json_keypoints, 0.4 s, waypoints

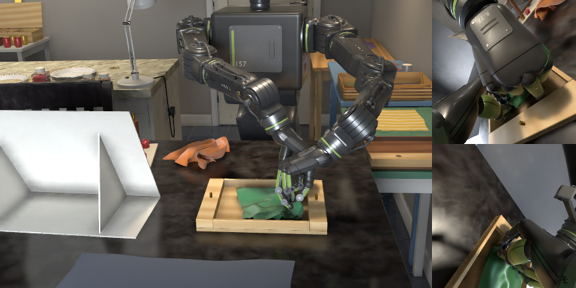R 572 181 947, 29 -12 -95, -14 98 -17, 0, tips 14 36 125, 23 50 125, 7 50 126, -10 43 56, -22 42 51. L 657 191 945, 20 -13 -97, -14 98 -16, 0, tips 16 -38 125, 26 -50 126, 6 -49 124, -10 -43 56, -22 -42 51. Base. Camera 1702 334 1482, -90 -27 -35, -27 96 -4
{"right": {"points": [537.3, 195.9, 1060.5, 573.9, 171.7, 948.4, 571.1, 191.2, 945.0], "thumb": [14.1, 35.8, 124.6], "index": [22.7, 49.8, 125.4], "middle": [7.1, 50.1, 126.4], "ring": [-10.0, 42.8, 56.0], "little": [-21.8, 41.9, 51.2]}, "left": {"points": [632.3, 206.0, 1061.7, 655.1, 200.3, 943.6, 657.9, 180.8, 946.8], "thumb": [16.5, -38.4, 124.6], "index": [26.5, -50.3, 125.5], "middle": [5.8, -48.9, 124.4], "ring": [-10.1, -42.6, 55.9], "little": [-21.9, -41.6, 50.7]}, "base": [0.0, 0.0, 0.000]}

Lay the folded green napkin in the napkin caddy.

{"right": {"points": [537.2, 194.5, 1060.4, 573.8, 170.3, 948.2, 571.0, 189.8, 944.9], "thumb": [19.0, 70.5, 107.8], "index": [18.9, 32.7, 117.0], "middle": [3.7, 31.7, 114.9], "ring": [-10.1, 42.4, 56.1], "little": [-21.1, 41.0, 51.8]}, "left": {"points": [632.3, 206.2, 1061.0, 655.2, 200.5, 942.9, 658.1, 181.0, 946.1], "thumb": [19.3, -72.9, 107.1], "index": [18.6, -34.2, 117.8], "middle": [4.6, -34.3, 115.4], "ring": [-10.6, -42.1, 56.4], "little": [-21.4, -41.4, 51.0]}}
